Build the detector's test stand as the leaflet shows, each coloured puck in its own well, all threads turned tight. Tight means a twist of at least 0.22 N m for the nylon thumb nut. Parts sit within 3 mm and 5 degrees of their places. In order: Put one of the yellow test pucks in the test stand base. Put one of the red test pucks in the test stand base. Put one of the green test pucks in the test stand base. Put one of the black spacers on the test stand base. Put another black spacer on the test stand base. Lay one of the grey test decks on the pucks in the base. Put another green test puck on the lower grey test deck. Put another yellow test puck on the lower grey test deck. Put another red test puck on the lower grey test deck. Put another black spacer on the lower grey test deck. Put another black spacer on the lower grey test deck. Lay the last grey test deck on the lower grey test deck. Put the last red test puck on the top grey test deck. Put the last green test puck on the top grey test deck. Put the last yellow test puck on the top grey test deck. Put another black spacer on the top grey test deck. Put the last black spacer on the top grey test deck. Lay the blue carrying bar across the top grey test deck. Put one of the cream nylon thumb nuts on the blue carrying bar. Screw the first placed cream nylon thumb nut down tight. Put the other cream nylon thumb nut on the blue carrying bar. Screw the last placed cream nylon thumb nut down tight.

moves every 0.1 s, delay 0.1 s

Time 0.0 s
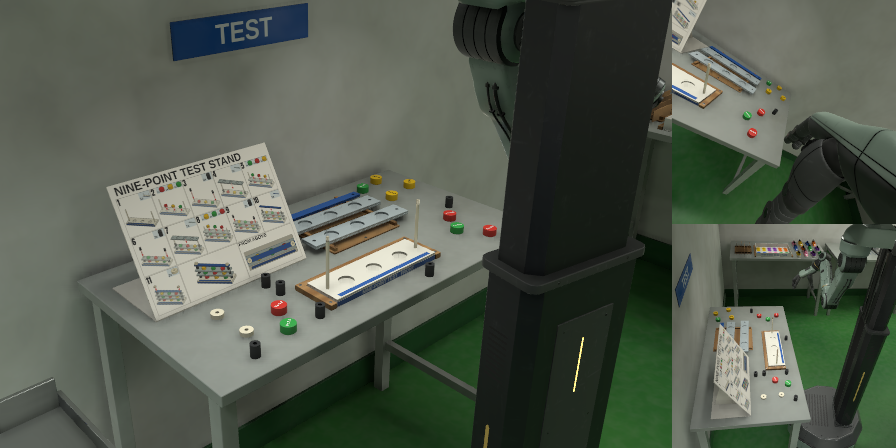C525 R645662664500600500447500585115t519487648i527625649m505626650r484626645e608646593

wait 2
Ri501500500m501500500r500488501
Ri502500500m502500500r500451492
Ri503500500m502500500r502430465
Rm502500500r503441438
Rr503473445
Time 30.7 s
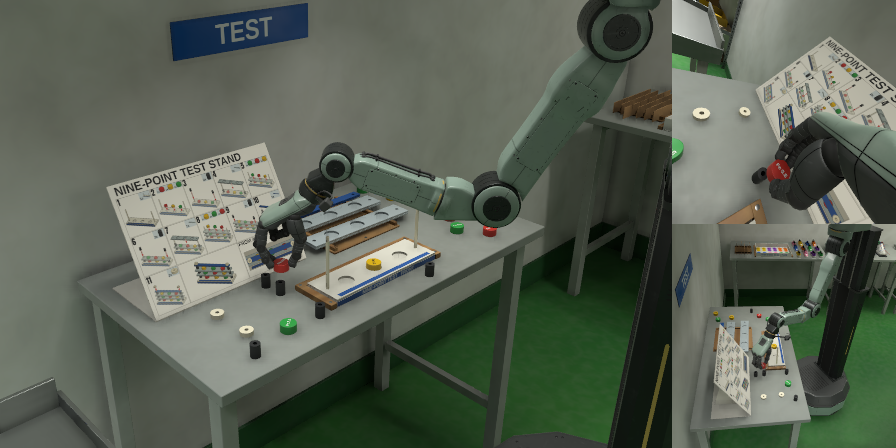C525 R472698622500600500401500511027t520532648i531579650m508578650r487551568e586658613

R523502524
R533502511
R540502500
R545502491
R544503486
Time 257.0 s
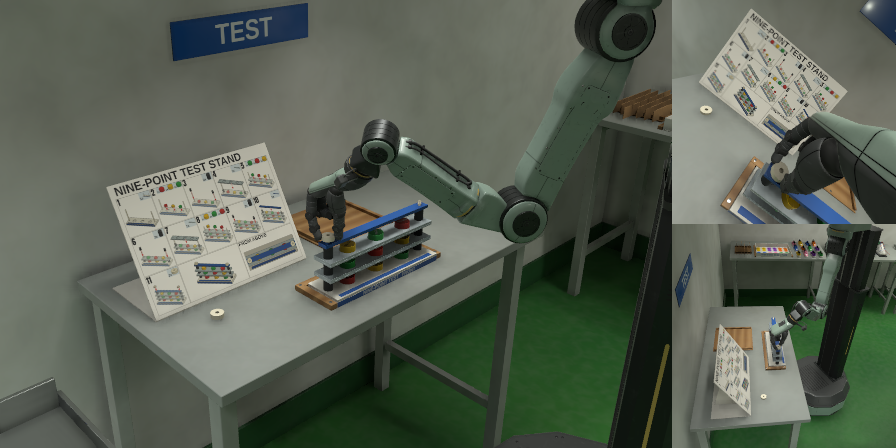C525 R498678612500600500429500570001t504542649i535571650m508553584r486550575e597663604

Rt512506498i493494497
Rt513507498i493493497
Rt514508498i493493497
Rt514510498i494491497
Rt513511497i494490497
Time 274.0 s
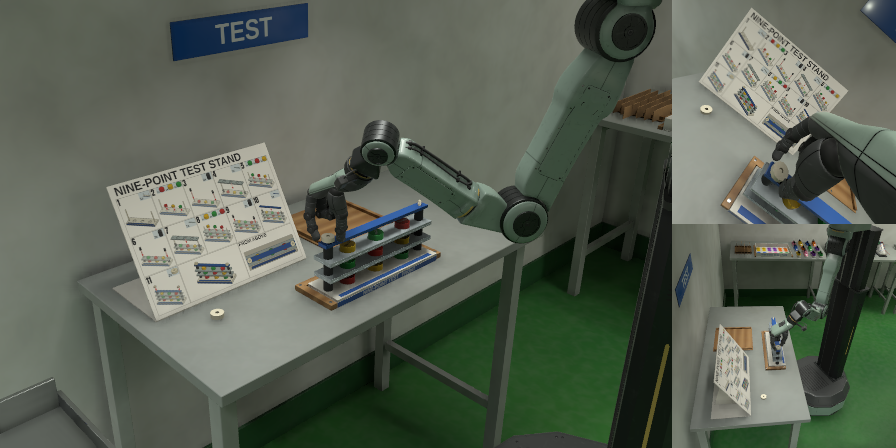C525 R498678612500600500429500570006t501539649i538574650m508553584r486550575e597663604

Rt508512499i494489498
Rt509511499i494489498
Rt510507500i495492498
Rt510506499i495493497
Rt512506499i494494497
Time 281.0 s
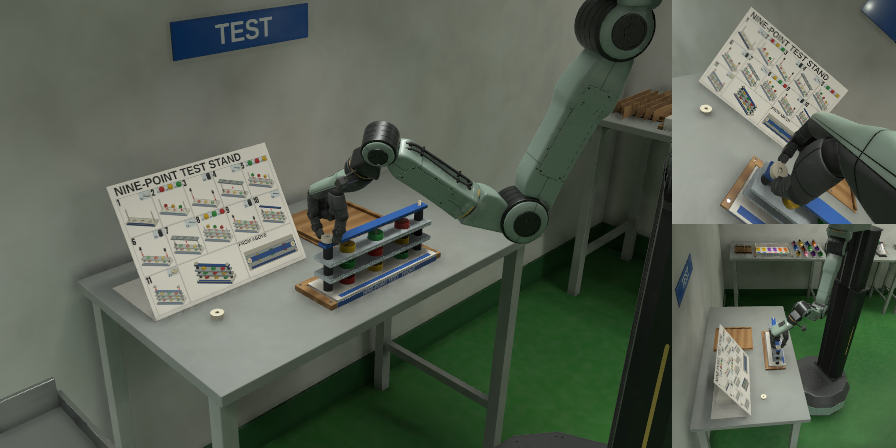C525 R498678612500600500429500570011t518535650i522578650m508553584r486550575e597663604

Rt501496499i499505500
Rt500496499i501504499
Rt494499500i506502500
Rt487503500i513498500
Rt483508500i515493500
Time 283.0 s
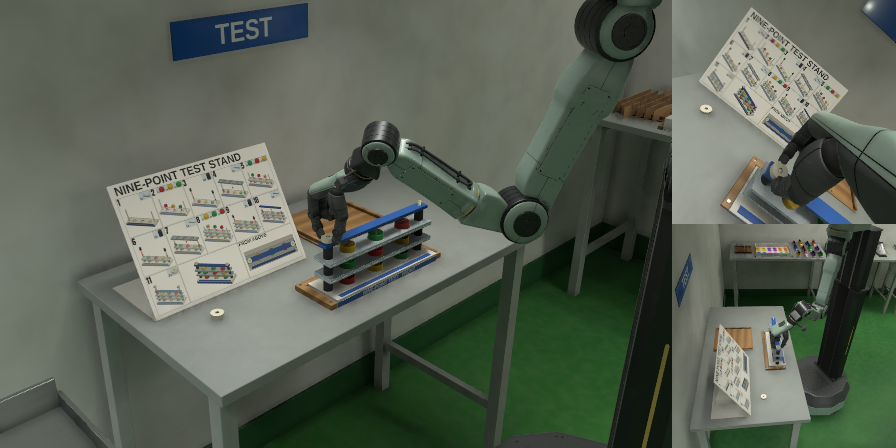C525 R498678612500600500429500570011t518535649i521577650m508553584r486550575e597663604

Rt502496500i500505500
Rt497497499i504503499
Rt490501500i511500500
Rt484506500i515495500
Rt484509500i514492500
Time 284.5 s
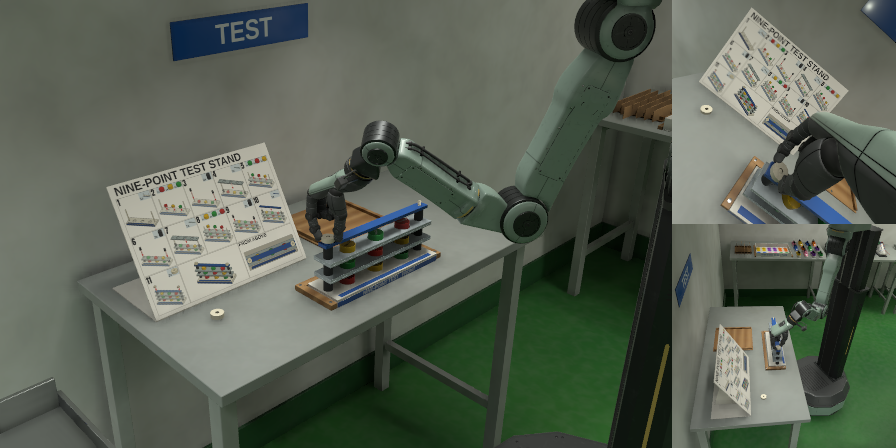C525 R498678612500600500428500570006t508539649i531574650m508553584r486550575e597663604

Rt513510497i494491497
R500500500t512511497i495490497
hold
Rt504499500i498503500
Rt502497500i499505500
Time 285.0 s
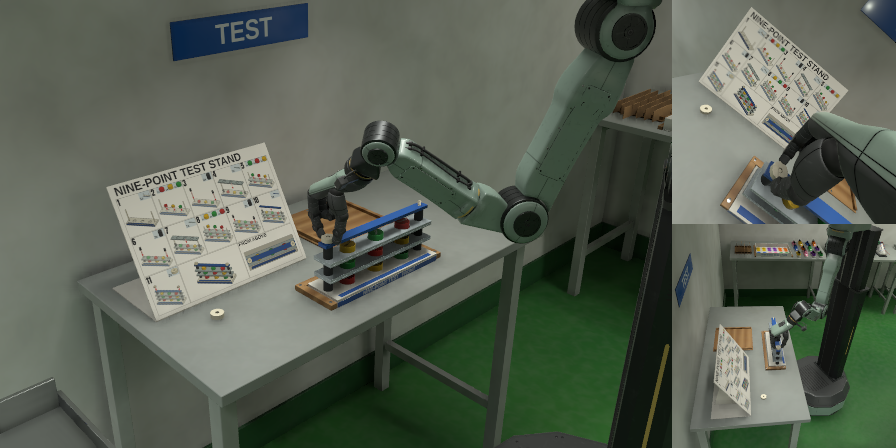C525 R498678612500600500429500570012t518534650i521577650m508553584r486550575e597663604

Rt500497500i502505500
Rt493500500i508502500
Rt486504500i514497500
Rt483508499i515492499
Rt489509499i510491499
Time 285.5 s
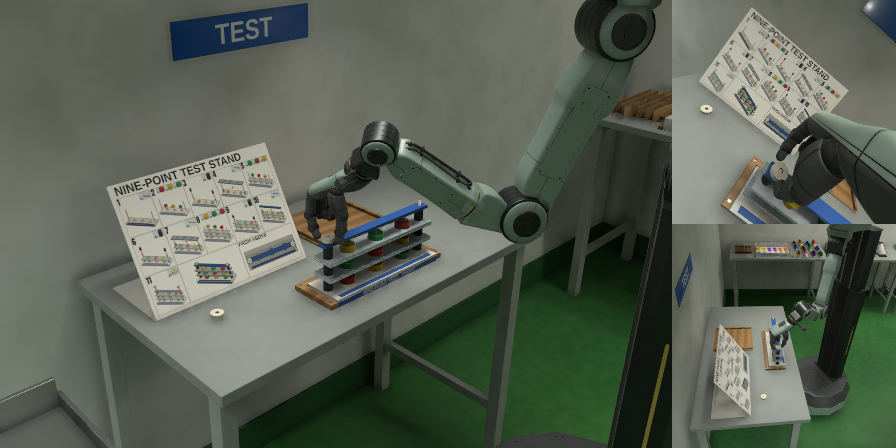C525 R498678612500600500429500570014t508534650i532580650m508553584r486550575e597663604

Rt498510499i502491499
Rt506511500i496490499
Rt510511499i494489498
Rt511508500i495492498
R500501500t511507499i495492497
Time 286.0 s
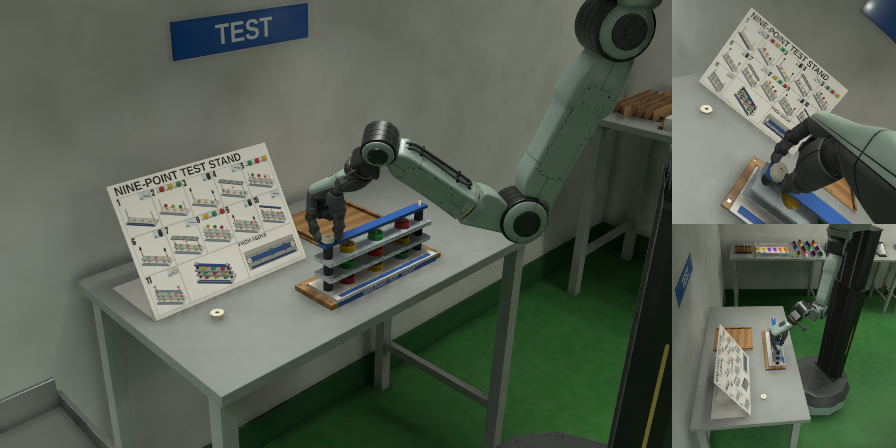C525 R498678612500600500429500570001t503543649i536571650m508553584r486550575e597663604

Rt511507499i494493497
Rt512507499i493493497
Rt514507498i493493497
Rt515508498i493492497
Rt514509497i493491497
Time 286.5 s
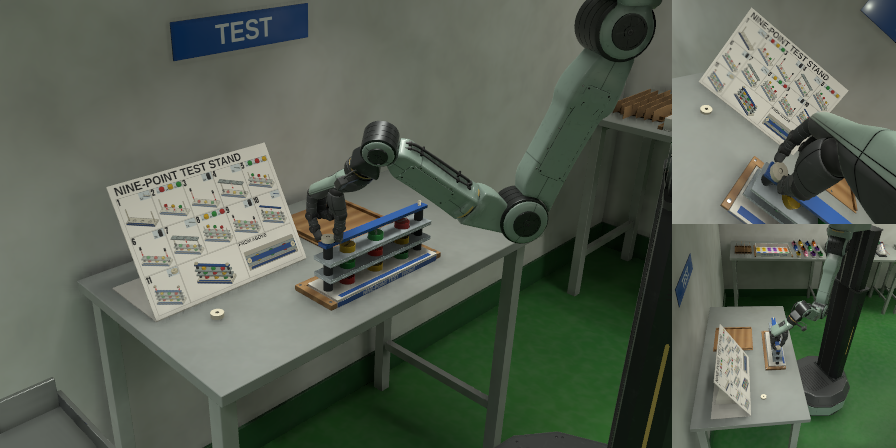C525 R498678612500600500429500570008t509538649i530576651m508553584r486550575e597663604

Rt512511497i494490497
hold
Rt503500499i497501499
Rt501497499i499504499
Rt500496500i500505500
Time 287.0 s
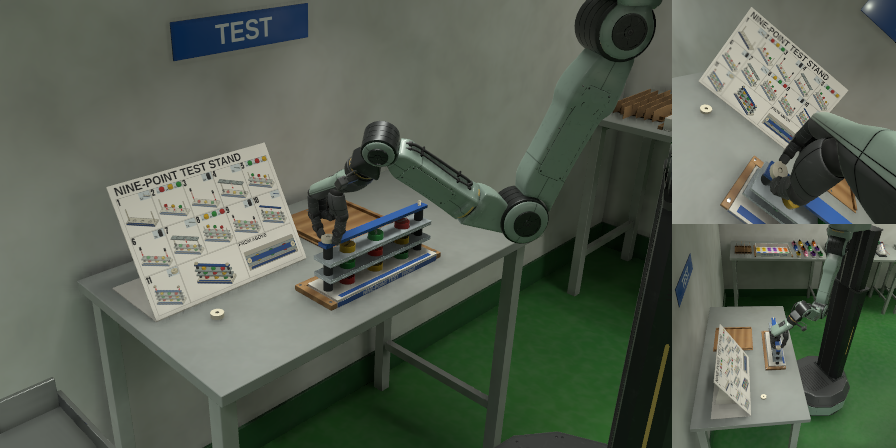C525 R498679612500600500429500570013t519534649i521579650m508553584r486550575e597663604

Rt496498500i505503500
Rt489502500i512499500
Rt484507500i516494500
Rt485509500i513492500
Rt494509500i505491500
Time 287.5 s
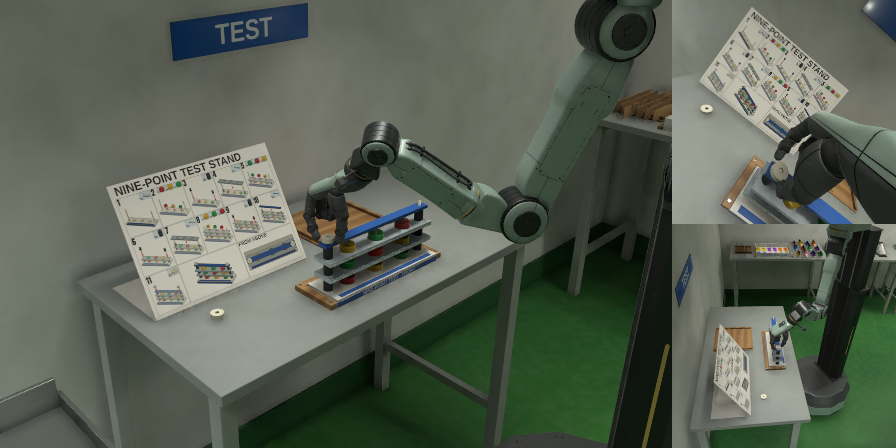C525 R498679612500600500429500570011t505536649i535578650m508553584r486550575e597663604

Rt504511499i498490498
Rt510512499i494488497
Rt511507500i495492498
Ri495493498
Rt510506499i494493498
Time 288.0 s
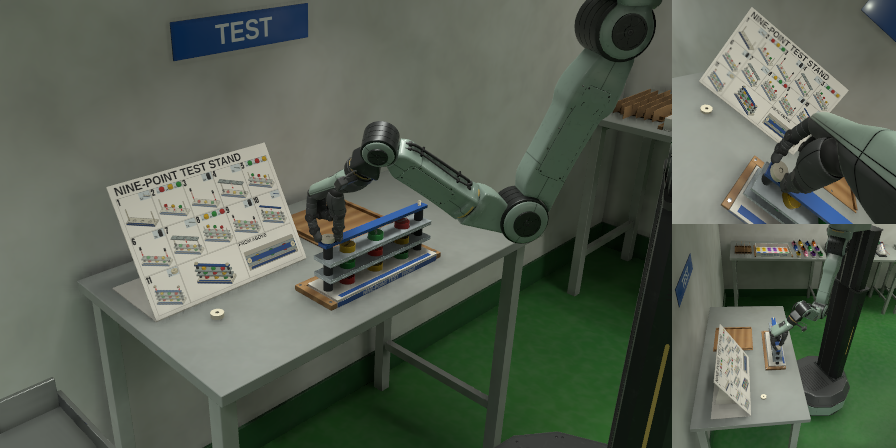C525 R498678612500600500429500570000t504543649i536571650m508553584r486550575e597663604

Rt511506498i494493497
Rt512507498i494494497
Rt512508498i493493497
Rt513509497i493493497
Rt513510497i494491497
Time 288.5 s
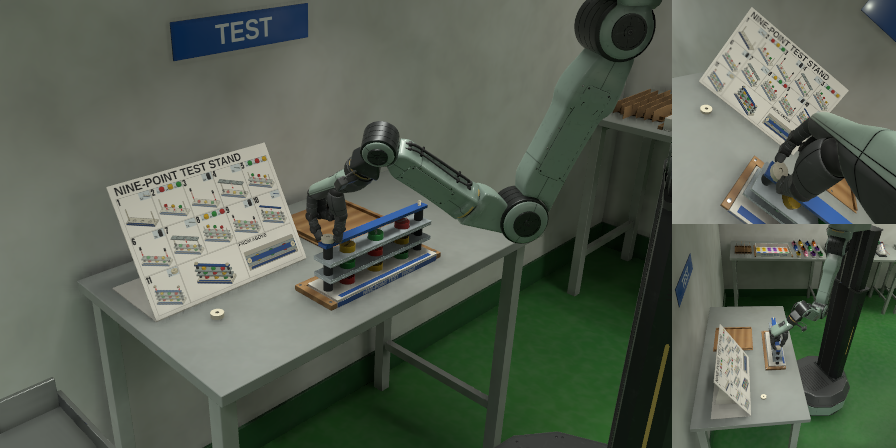C525 R498679612500600500428500570008t511538649i528575650m508553584r486550575e597663604

Ri495490497
Rt506500500i496501500
Rt503498499i498504500
Rt502496499i499505500
Rt498497500i503504500
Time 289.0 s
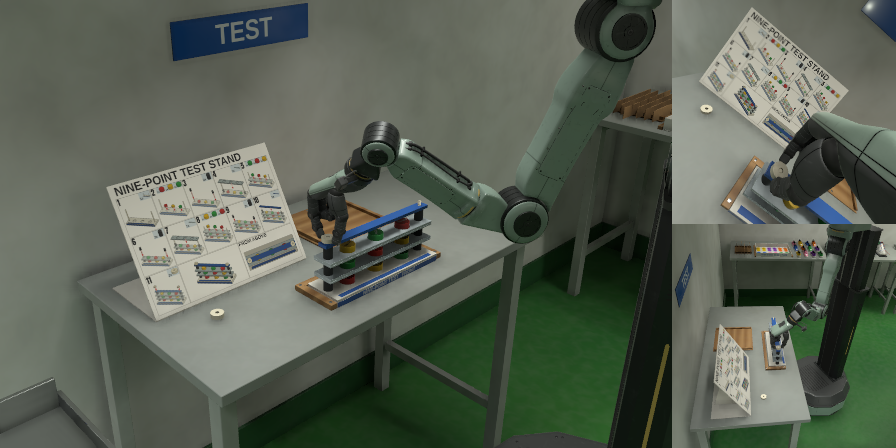C525 R498678612500600500428500570014t519534649i521579650m508553584r486550575e597663604

Rt491500500i509501500
Rt485505500i515496500
Rt484509500i515492500
Rt491509500i509491500
Rt500510500i501491499
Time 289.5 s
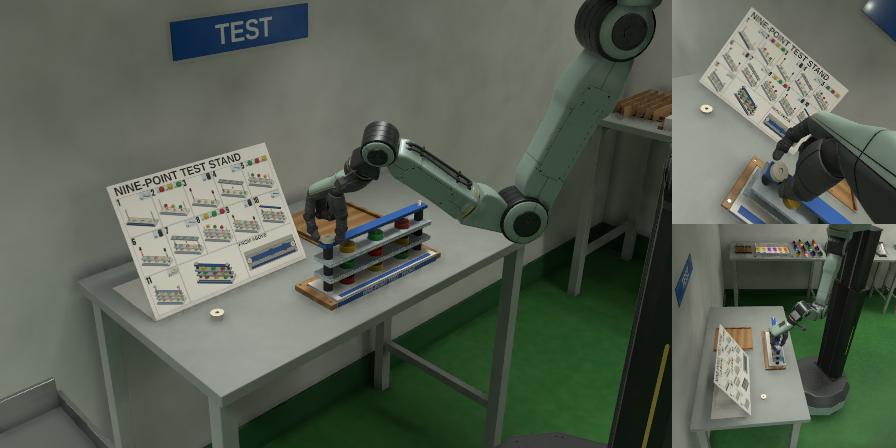C525 R498678612500600500429500570009t502537650i538576651m508553584r486550575e597663604

Rt508512499i495489498
Rt509511499i493489497
Rt510507500i495493498
Rt510506499i495493497
Rt511506499i494494497
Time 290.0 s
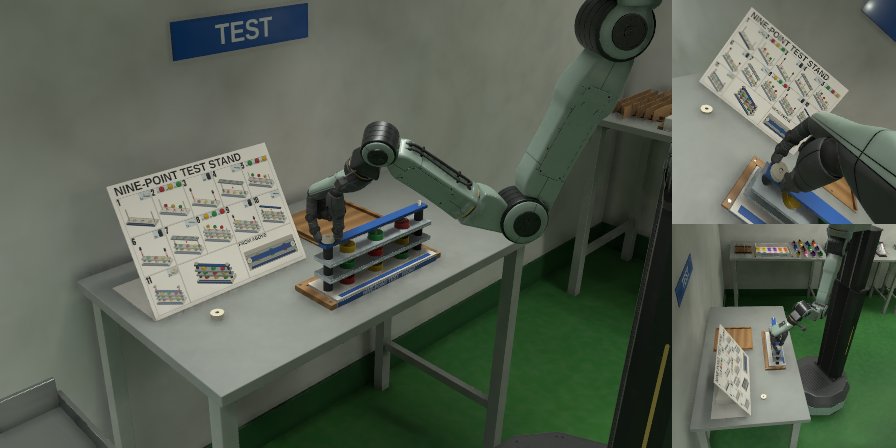C525 R498678612500600500429500570000t504543649i535571650m508553584r486550575e597663604

Rt513506498i494494497
Rt513507498i493494497
Rt514508497i493493497
Rt514509497i493492497
Rt513510497i494491497
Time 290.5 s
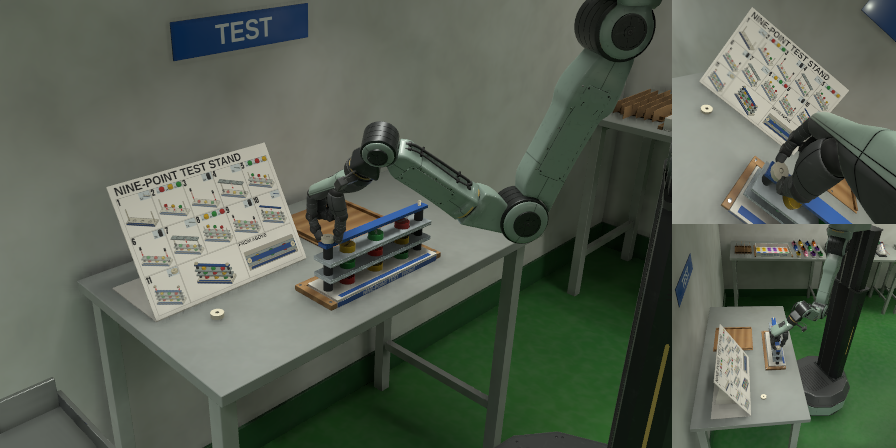C525 R498679612500600500428500570008t511537649i527576650m508553584r486550575e597663604

Rt512512497
Rt507509498i499492498
Rt504502499i499500499
Rt503496500i499505500
Ri499505500
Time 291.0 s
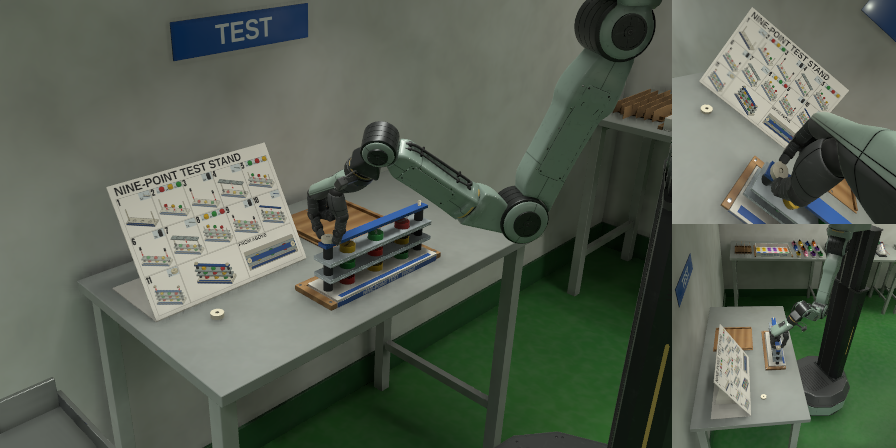C525 R498679612500600500428500570013t518534649i521579650m508553584r486550575e597663604

hold
Ri500502500
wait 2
Rm500500502r500499501
Rt500499500i499499500m500500503r500498504
Rr500498504
R500500500500498500500t500498500i499500500m500500503r500499503
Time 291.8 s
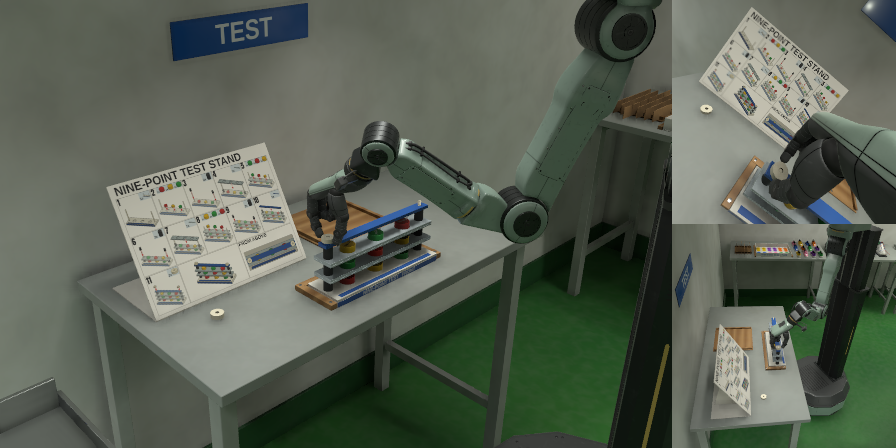C525 R498678612500600500429500570018t519531649i520583650m508553586r487549578e597663604

R500501500500491500500i500501500
R500501500500485501500m500500502
R500501501500483501500m500500502
R500500500500482500500
R500500500500483500500
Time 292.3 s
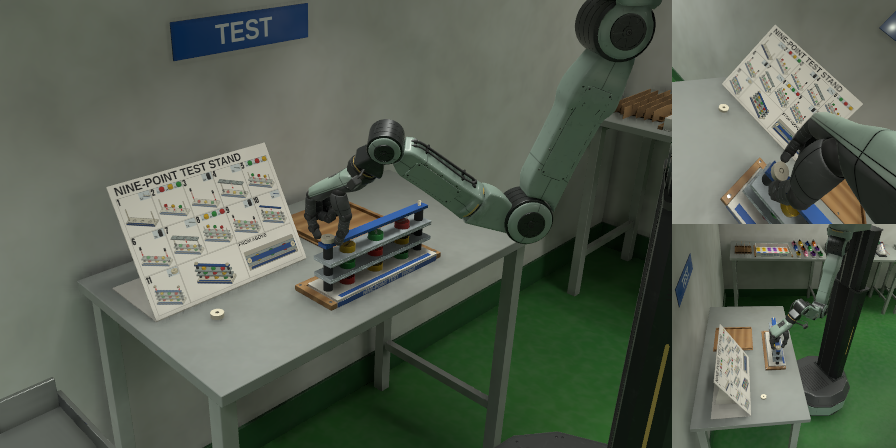C525 R498679612500600500415499552020t519530649i520584650m508553589r487548580e600664606

R500500500500486500500
R500500500500492500500
R500500500
hold
Rt500504500i500497500
Rt500506500i500493500
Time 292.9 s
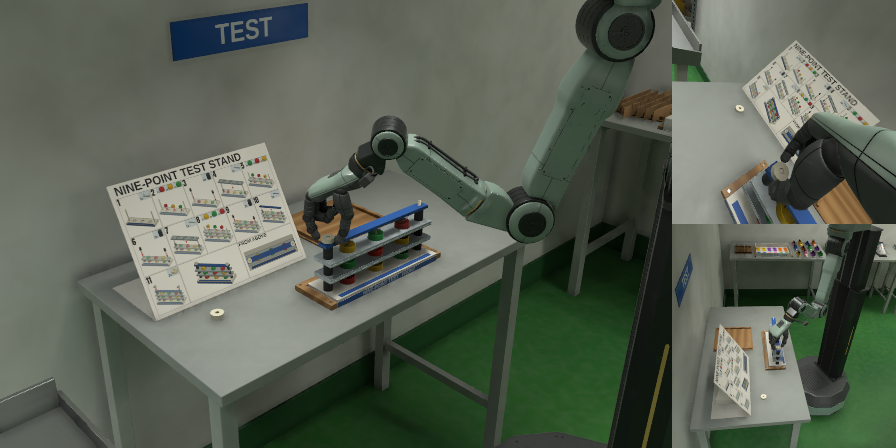C525 R498679612500600501407500537020t519530649i520584650m508553589r487548580e602665608

Rt500506500i501490500
Rt500501500i501494500
Rt501507498i501494498m500500499
Rt501516495i502486495m500500496r500500497
Rt502524492i503479492r500500496
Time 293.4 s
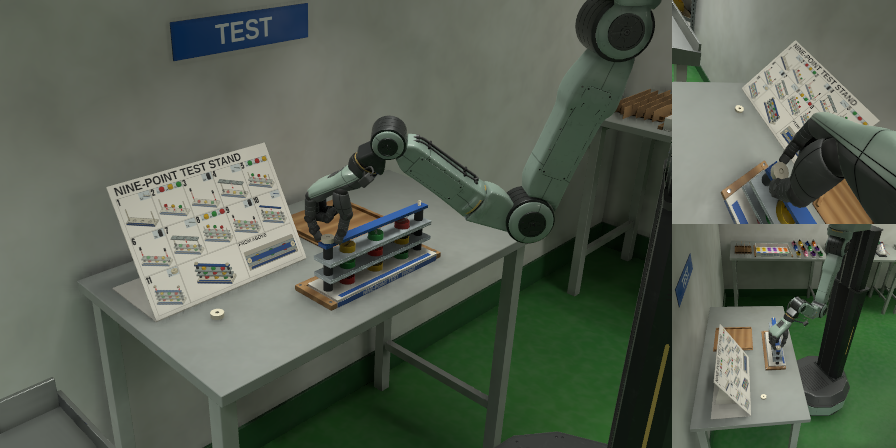C525 R498679612500600500407500537013t520533649i521578650m508553589r487548579e602665608

Rt502524493i503478493m500500496
R500499500500503500500m500500496r500500496
R500499500500510500500m500500496
R500500500500516500500i504478493m500500496r500500497
R500500500500518500500t503523493m500500496r500501497
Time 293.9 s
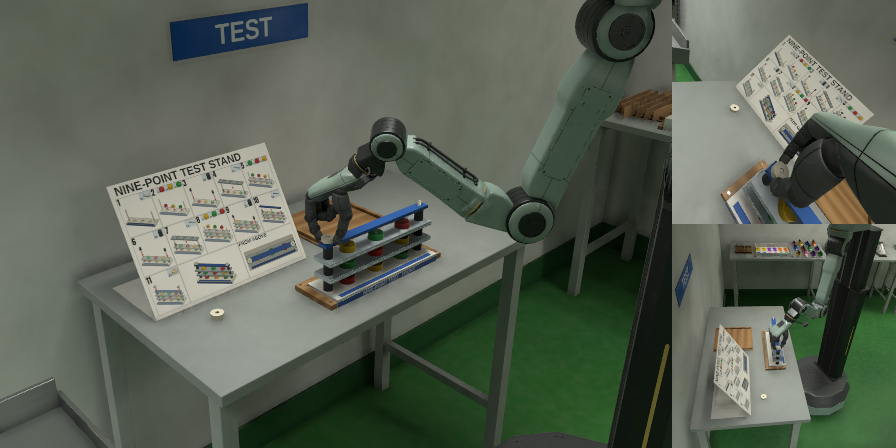C525 R498679612500600500411500546012t518535649i521577650m509553582r487548573e602665607

R500499500500518500500
R500499500500518500500m500500497r500501497
R500499500500518500500t507523493m500501497r500501497
R500500500500518500500
R500499500500518499500
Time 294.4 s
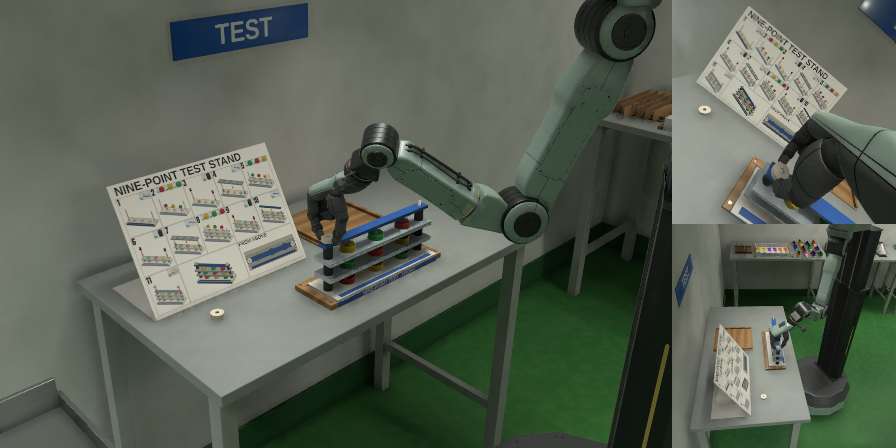C525 R498679612499600500432499574010t515535648i522576650m509554577r487550569e598663604

R500499500500518499500t511523493i502480493r500502499
R500499500500516500500
hold
hold
R501499500500507499500
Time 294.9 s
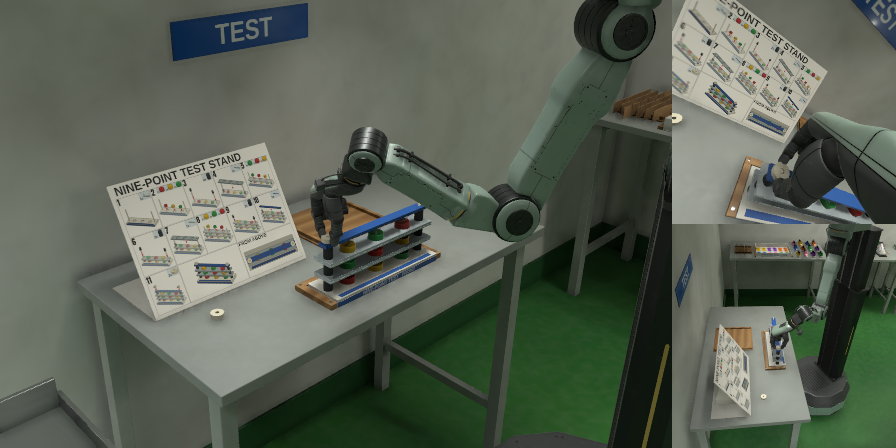C525 R498679612499600500452500588010t516536648i522576650m509554576r486552567e592661601

R500499500500514499500
R500499500500516500500t511523493i502481493
R500499500500515500500
R500499500500509499500
hold
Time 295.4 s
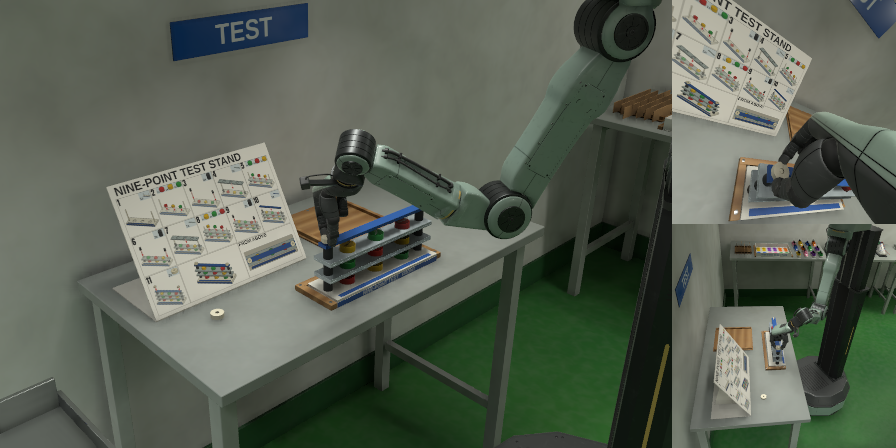C525 R498679612500600500474500596011t517535648i522576650m509554576r486552567e587658600

hold
hold
Rt512523493
hold
R501499499
hold
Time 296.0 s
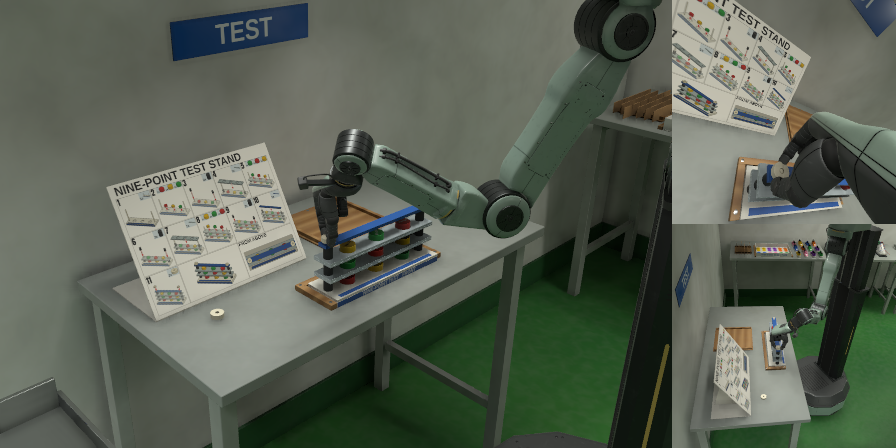C525 R498679612500600500474500597011t519535648i522576650m509554576r486552567e586658599

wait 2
Rt505512497i501490497
Rt499500500i500499500
Rt500499500i500501500
R500499500
Rt501500500i500500499
Rt501499500i500501500
Rt501495500i500504500m500500501r500500501
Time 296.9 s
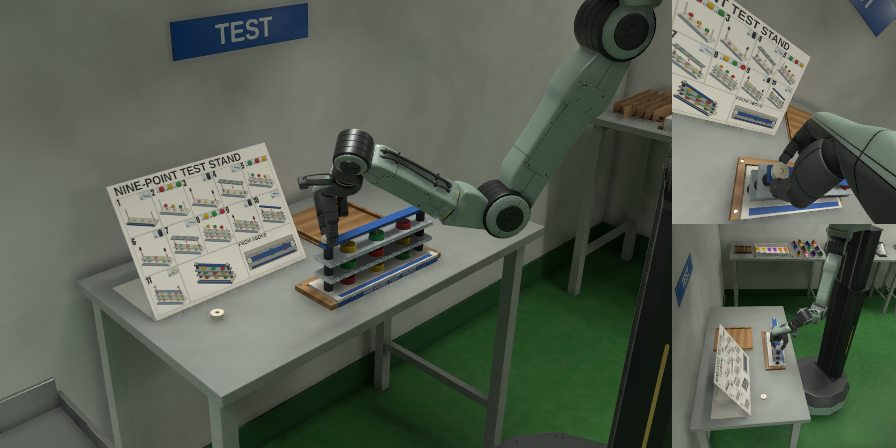C525 R498679612500600500474500597014t519533649i521579650m509554576r486552567e586658599

Rt501493499i499506500m500499506r500498505
Rt500496500m500498509r500499506
Ri499502500m499498509r500499506
Rm499500507r500499506
Rm500500503r500498505
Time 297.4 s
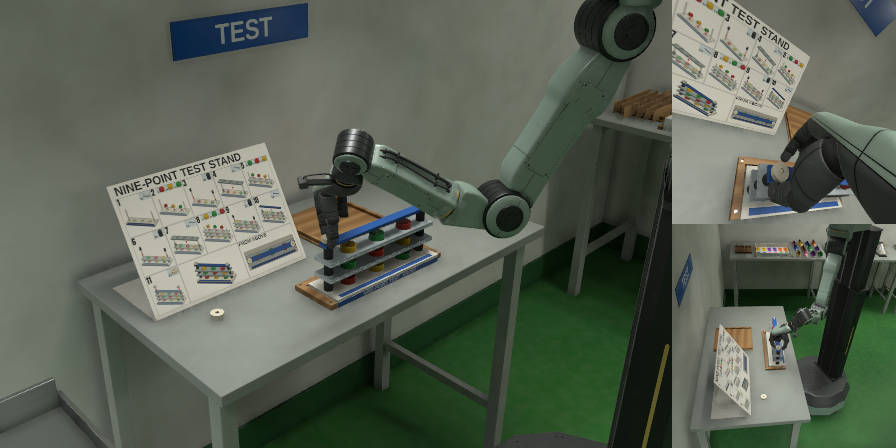C525 R498679612500600500475500597021t520528649i520584650m508552586r487550574e586658599

Rm500501502r500498504
Rm500500502
hold
R500500500500496500500t500501500i499501500m500500501r500500501
R500500500500489501500t500505499i500497499m500500499r500501500
R501500500500484501500t500501500i499500500m500501500r500500501
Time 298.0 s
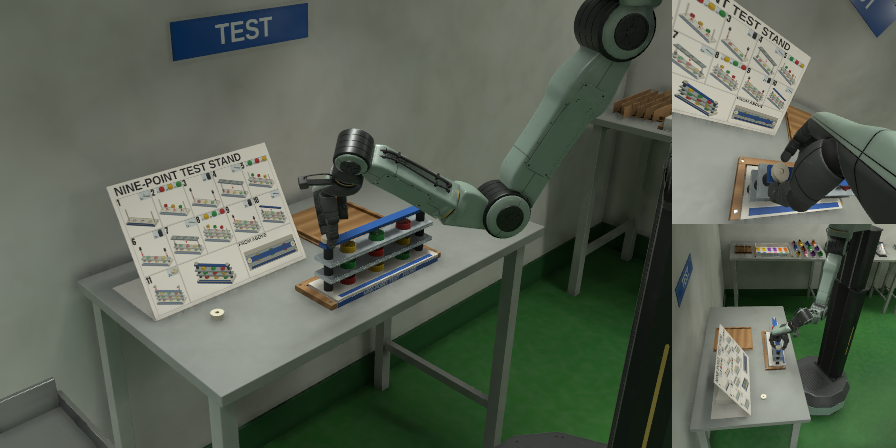C525 R498679612500600500472500596021t520528649i520585650m508552589r487548579e587658600

R501500500500482500500t500502500i500499500
R500500501500482500500t500506499i500494499m500500498r500500498
R500501501500482500500t501513497i502488498m500500496r500500496
R500500500500482500500t500498500i500502500m500500501r500500501
R500500500500482501500t499494501i499505501r500500502
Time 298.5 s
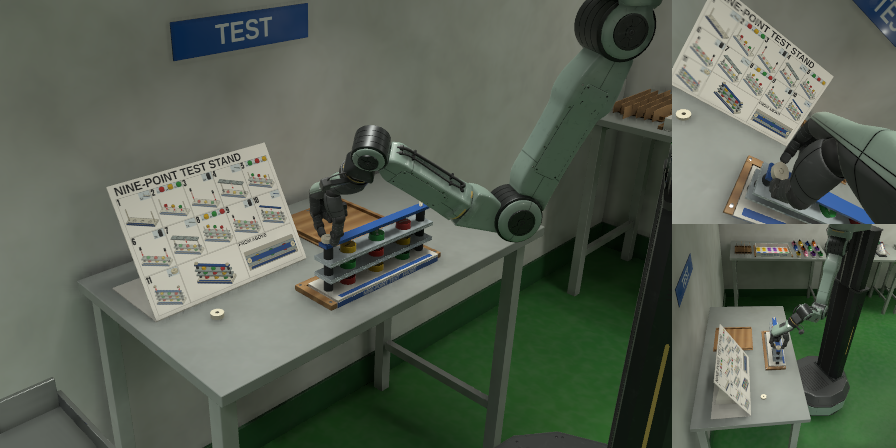C525 R498679612500600500442500582013t520534648i520579649m508552587r487548578e594662602

R500500501500482501500t498493501
R501500501500482500500t499497501
R500499500499482500500
R500500500499482500500t500501500i500499500
R500500500500487500500
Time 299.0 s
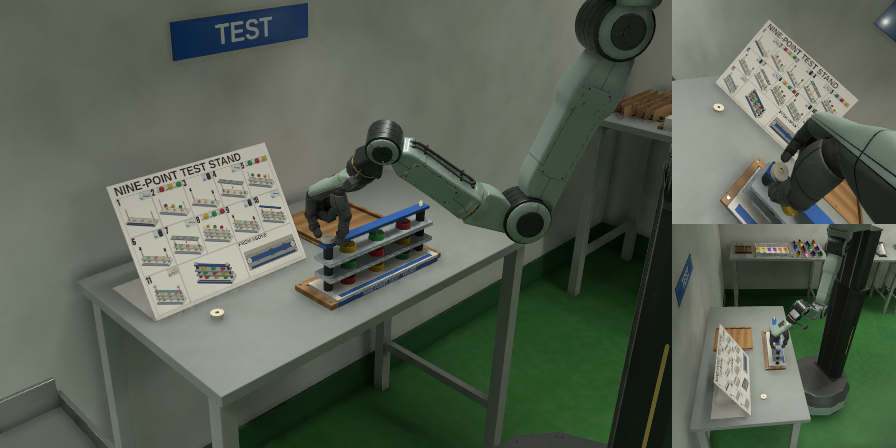C525 R498679612500600500416500554021t519528649i520584650m508553589r487548580e601664607

R500500500500494501500
hold
hold
Rt500504500i500498500
Rt500508500i501494501
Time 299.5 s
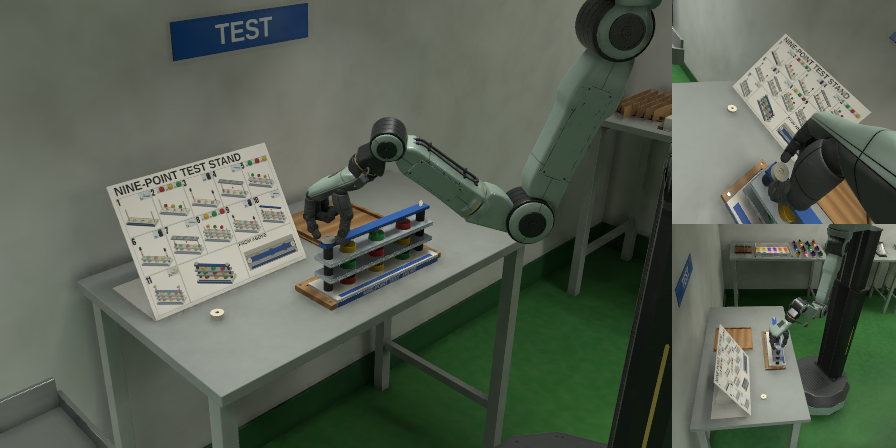C525 R498679612499600500411499546020t519529649i520583650m508553589r487548580e602665607

Rt500511500i501491501
Rt500505500i500495500
Rt500502499i500497499
Rt501510497i502489497m500500499r500500499
Rt502518494i503481494m500499496r500500496
Rt502525492i504476492
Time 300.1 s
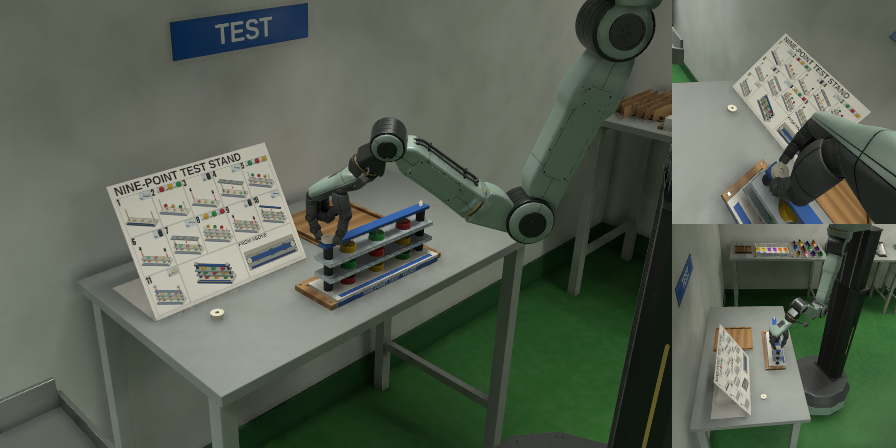C525 R498679612499600500411499546011t519535649i521577650m508553589r487548579e602665607

R500500500500504500500m500500496r500500496
R500500500500511500500m500500496r500500497
R500499500500516499500m500500496r500500497
R500499500500518499500m500500496r500501497
R500500500500517500500
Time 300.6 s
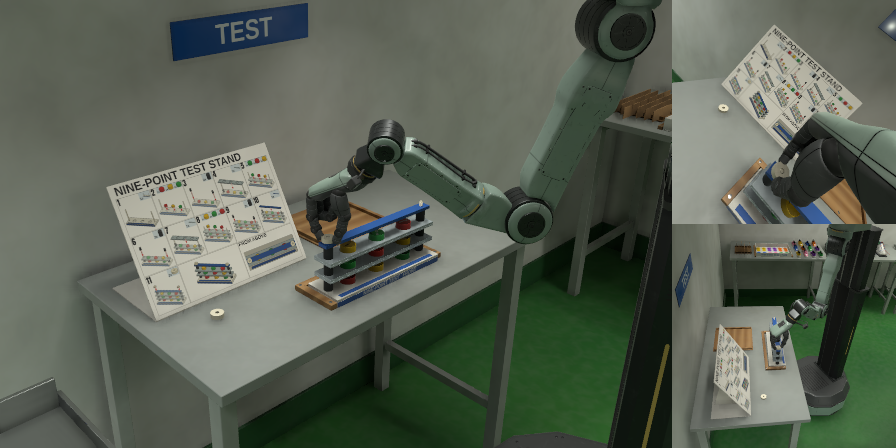C525 R498679612500600500421500561009t516536648i522576650m508552582r487548573e599664605

R501499500500517500500t508524493m500500496r500501497
R501499501501518500500
R500499500501518500500t511523493m500501497r500501497
R500499500500517499500
R500500500500517499500
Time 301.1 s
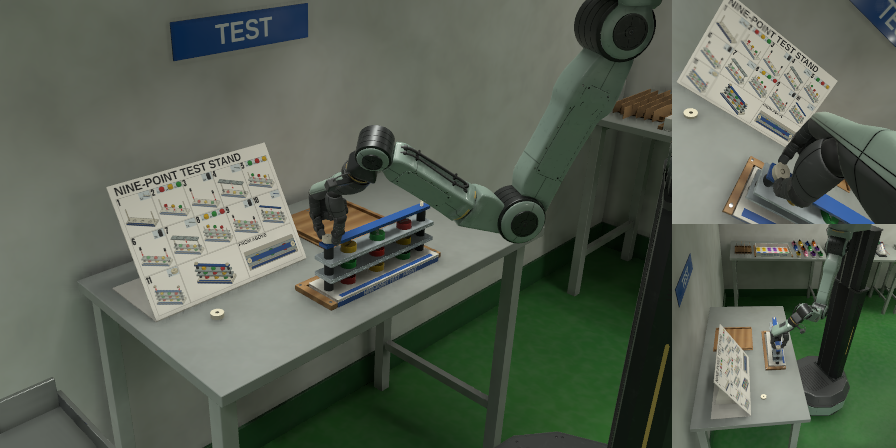C525 R498679612499600500443499582009t514536648i522576650m508553578r487550569e595662602

R500500500500518500500t511524492m500501499r500501499
R501499500500518500500t512524492
R501499500500514499500t514524492
hold
hold
